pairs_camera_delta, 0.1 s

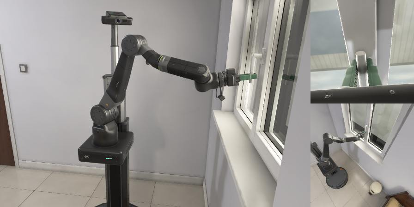R 438 -123 1036, 98 -11 -17, 14 -27 95, 17. Camera 1543, 2 -96 -28

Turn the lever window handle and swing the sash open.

position x=-1 y=+0 z=-6 rotation rx=-4.3 ry=-0.3 rz=+0.5 grip=-17
